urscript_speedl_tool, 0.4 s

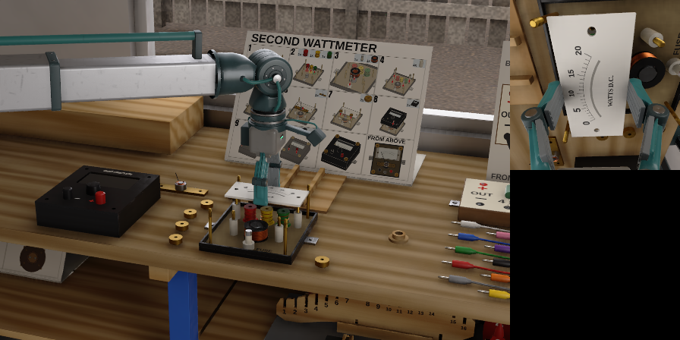R 26 630 1443, 0 100 0, -30 0 -95, 67. Base. Camera 702, 0 38 93, 100 -1 0

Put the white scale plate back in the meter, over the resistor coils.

speedl(in_tool([0.001, 0.001, 0.013, 0.00, 0.00, 0.00]), a=5)
rq_move(109)
set_base([0.000, 0.000, 0.000])
